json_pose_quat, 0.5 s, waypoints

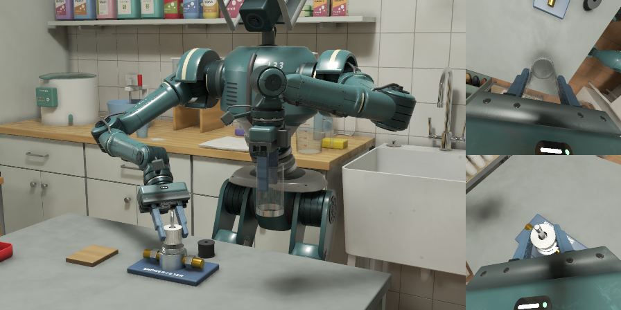R 540 -5 93, 47 57 -67, 77 -63 1, 41. L 507 209 227, -1 1 -100, -99 -12 0, 56. Base. Camera 1613 687 528, -87 -44 -20, -45 89 0
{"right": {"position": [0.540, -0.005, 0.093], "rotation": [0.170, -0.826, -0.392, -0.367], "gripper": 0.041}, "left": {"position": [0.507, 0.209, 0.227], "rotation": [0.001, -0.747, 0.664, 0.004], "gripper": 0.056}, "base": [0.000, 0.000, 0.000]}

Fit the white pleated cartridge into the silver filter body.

{"right": {"position": [0.540, -0.005, 0.084], "gripper": 0.037}, "left": {"gripper": 0.046}}
